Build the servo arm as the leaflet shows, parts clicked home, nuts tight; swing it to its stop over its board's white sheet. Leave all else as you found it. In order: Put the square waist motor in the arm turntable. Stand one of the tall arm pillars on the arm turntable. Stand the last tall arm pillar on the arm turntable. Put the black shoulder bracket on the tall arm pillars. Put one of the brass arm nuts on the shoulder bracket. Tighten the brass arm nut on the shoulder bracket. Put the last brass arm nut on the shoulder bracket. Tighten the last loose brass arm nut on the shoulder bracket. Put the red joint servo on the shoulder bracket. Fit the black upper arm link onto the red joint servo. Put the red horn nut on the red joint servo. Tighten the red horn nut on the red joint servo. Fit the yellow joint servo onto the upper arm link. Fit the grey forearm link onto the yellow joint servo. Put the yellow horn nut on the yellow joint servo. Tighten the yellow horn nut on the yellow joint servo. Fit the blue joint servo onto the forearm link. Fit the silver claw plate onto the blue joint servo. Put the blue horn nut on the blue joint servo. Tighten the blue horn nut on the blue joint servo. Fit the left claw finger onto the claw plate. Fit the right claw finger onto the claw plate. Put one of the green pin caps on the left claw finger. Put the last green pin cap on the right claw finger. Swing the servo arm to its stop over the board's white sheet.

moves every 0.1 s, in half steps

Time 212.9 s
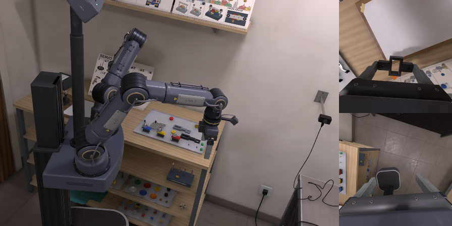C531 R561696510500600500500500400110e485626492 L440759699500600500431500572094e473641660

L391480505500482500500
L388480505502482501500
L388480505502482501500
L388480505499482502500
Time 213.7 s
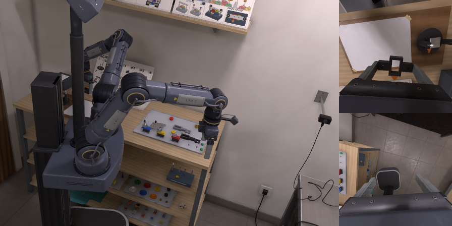C531 R561696510500600500500500400110e485627493 L392750703499600500414500551094e453649674

L392480506500482500500
L391482505500484500500
L389486503502484501500e429548527
L394494504502482501500
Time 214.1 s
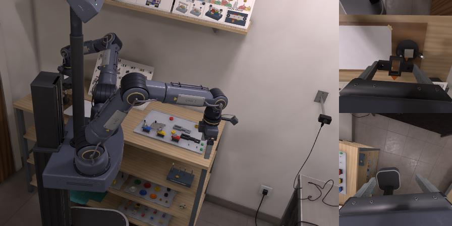C531 R561696510500600500500500400110e485627493 L368747704500600499408500539094e439658681

L415506503500486500500
L439516501502490501500
L467516500
L490512500
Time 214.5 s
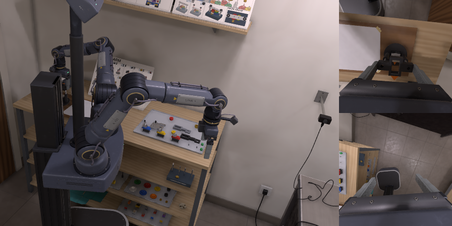C531 R561695510500600500500500400110e485627493 L357750705499600500406499533094e428666683

L498506499500500500500
hold
hold
hold
L500502497
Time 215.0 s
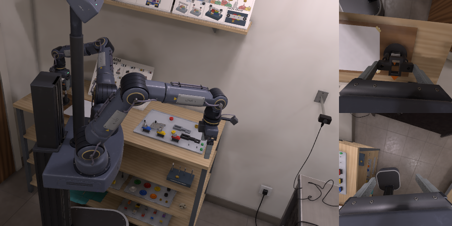C531 R561696510500600500500500400110e485627493 L357751705499600500406500533094e428667683

L501506498
L501508498
L500508497
L500508497
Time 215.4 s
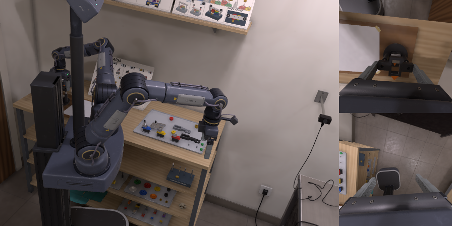C531 R561696510500600500500500400110e485627493 L357753705499600499406500533094e428668684

L498508499
L498508499
L500508497
L500506497
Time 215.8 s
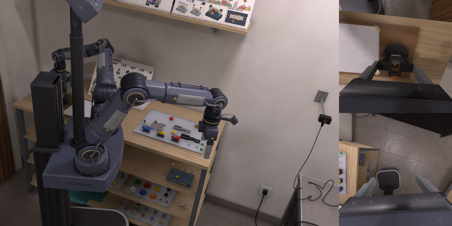C531 R561696510500600500500500400110e485627493 L357755705499600500406500533094e427669684

L500508497
L498508499
L500510497
L500516497
L500518497
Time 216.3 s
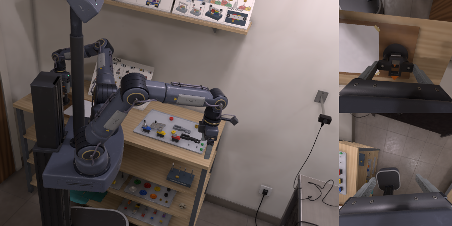C531 R561696510500600500500500400110e485627493 L357756705500600500406500533094e427669684

L500522497
L500524497
L500512497
L500502497501500498500
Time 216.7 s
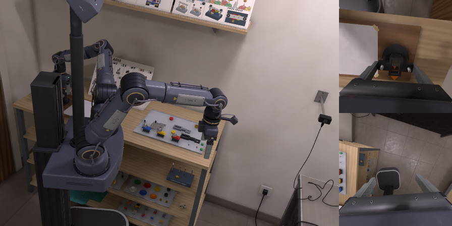C531 R561696510500600500500500400110e485627493 L357759705500600499406500533094e427671685

hold
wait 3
L500498497500500500514
L500498497500500500507
hold
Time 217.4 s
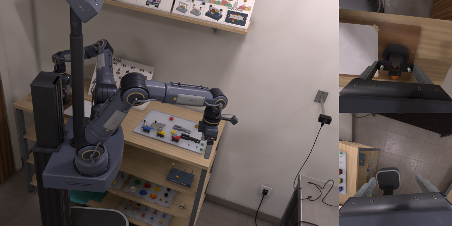C531 R561696510500600500500500400110e485627493 L357759705500600500406500533094e426671685

hold
L498494499
L498474499
L501452498
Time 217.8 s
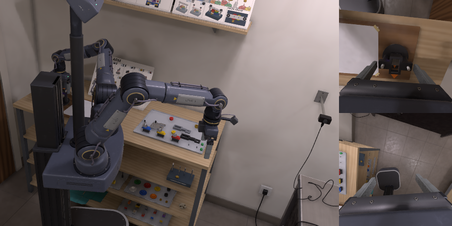C531 R561695510500600500500500400110e485627493 L357756705500600500406500533101e427670684

L512446497500502500500
L526454495500506500460
L557472491500512500460
L587490488498516499460e570456488
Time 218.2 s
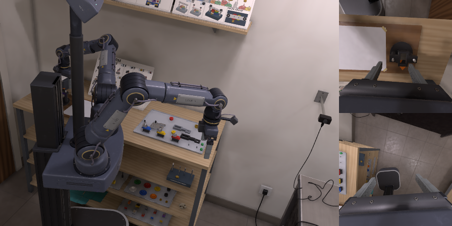C531 R561695510500600500500500400110e485627493 L366748704500600500408500539065e433661681

L602502485498518499470e576456483
L608506484500522500500e575452474
L608510484500522500500
L609510483500520500500
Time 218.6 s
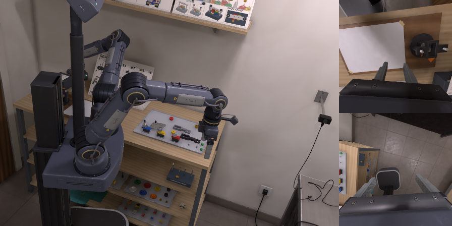C531 R561696510500600500500500400110e485626493 L390750701499600500415499553042e449651676

L608510484498520499500
L609510485498522499500
L607510486500520500500
L608510484501520498500
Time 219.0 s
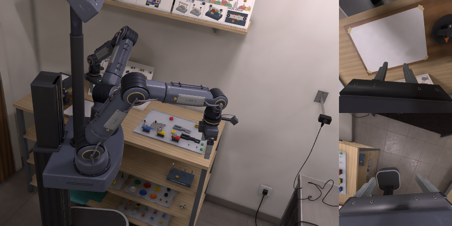C531 R561696510500600500500500400110e485626493 L414752698499600500424499565042e461642667

L605510485500520497500
L604510486498520499500
L608512484500522500500
L608512484500522500500
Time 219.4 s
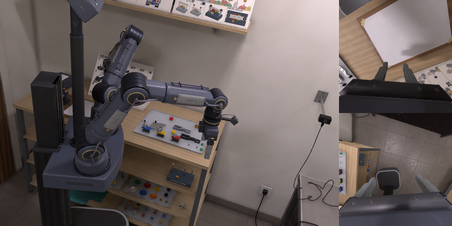C531 R561696510500600500500500400110e485626493 L438755694499600500436500577042e469636657

L605510485500520500500
L604510486500520500500
L605510485500520497500
L605510485500520497500
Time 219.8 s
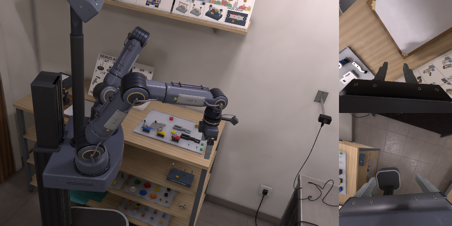C531 R561696510500600500500500400110e485626493 L461757691500600500448500586042e477635650

L607510486500522500500
L609510485500522500500
L607510486501520498500
L604510486501520498500
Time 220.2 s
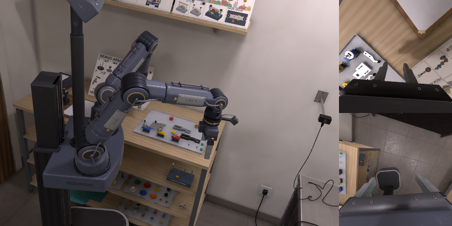C531 R561696510500600500500500400110e485626492 L485760688499600500463499593042e488637644

L604510486498520499500
L608510484498520499500
L608510484501522498500
L605510485501522498500
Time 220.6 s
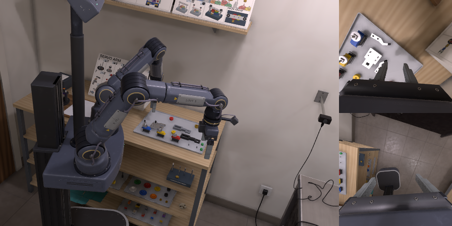C531 R561696510500600500500500400110e485626492 L506762686499600500476500597042e499642637

L607510486500520500500
L607510486500520500500
L607512486500522497500
L604510486500520497500
